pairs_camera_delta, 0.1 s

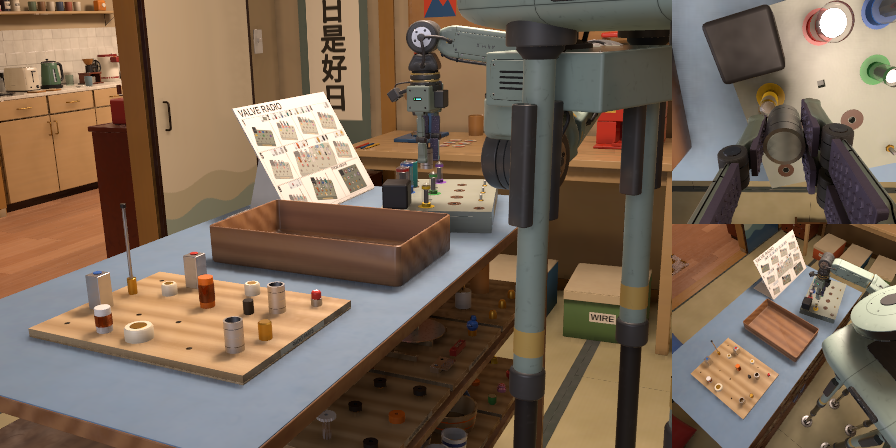R 195 -154 1654, 4 97 25, 48 -24 84, 25. Base. Camera 439, -4 -97 -25

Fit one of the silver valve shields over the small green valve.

position x=+8 y=-18 z=+33 rotation rx=+0.2 ry=+0.0 rz=+0.0 grip=-25 | base forward=+0 left=+0 turn_left=+0.0
